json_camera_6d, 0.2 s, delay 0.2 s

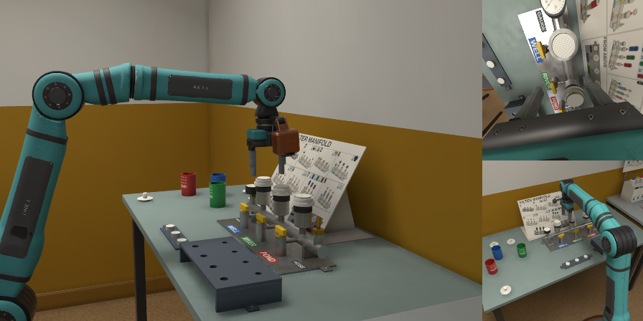R 76 30 1395, 1 99 15, 93 -6 35, 78. Camera 439, 0 -99 -16
{"arm": {"position": [0.076, 0.030, 1.395], "rotation": [-0.359, -0.140, 0.923, 0.933, -0.060, 0.354], "gripper": 0.078}}

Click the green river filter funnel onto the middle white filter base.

{"arm": {"position": [0.026, 0.023, 1.496], "rotation": [-0.360, -0.147, 0.921, 0.933, -0.060, 0.355], "gripper": 0.078}}
